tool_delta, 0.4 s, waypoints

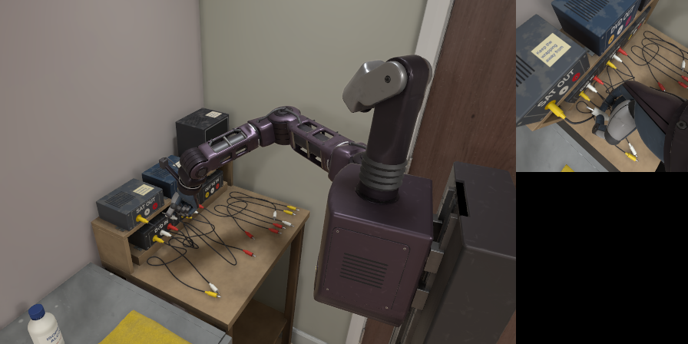R -226 651 821, -52 74 -41, 21 58 78, 0, tips 15 29 90, 16 47 92, 6 38 53, -9 36 47, -18 35 42. Base. Camera 1619, 1 51 86, 100 -3 0

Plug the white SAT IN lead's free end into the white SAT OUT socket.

R530505524497516521499t502514493i502487492m500500500r500500500l501499501 B500500500
